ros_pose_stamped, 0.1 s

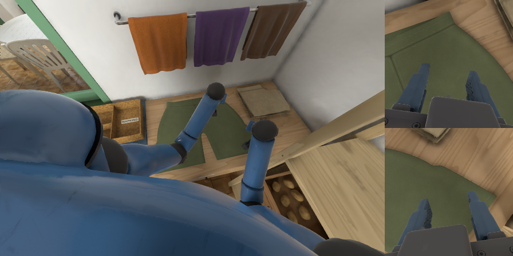R 514 -146 955, 55 -10 -83, -17 -98 0, 55. L 636 90 955, 58 2 -82, 4 -100 0, 55. Base. Head 22 60. Camera 92 25 1537, 46 19 -87, 37 -93 0
right_pose: {position: {x: 0.5144, y: -0.1457, z: 0.9552}, orientation: {x: 0.952, y: -0.084, z: 0.293, w: 0.025}}
right_gripper: {position: 0.0546}
left_pose: {position: {x: 0.6357, y: 0.0900, z: 0.9552}, orientation: {x: -0.953, y: -0.018, z: -0.303, w: 0.006}}
left_gripper: {position: 0.0549}
base: {forward: 0.0000, left: 0.0000, turn_left: 0.000}
head: {pan: 0.383, tilt: 1.046}

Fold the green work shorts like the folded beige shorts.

right_pose: {position: {x: 0.5194, y: -0.1565, z: 0.9417}, orientation: {x: 0.954, y: -0.109, z: 0.278, w: 0.031}}
left_pose: {position: {x: 0.6615, y: 0.0922, z: 0.9415}, orientation: {x: -0.953, y: -0.018, z: -0.304, w: 0.005}}
base: {forward: -0.0001, left: 0.0000, turn_left: 0.000}
head: {pan: 0.382, tilt: 1.044}
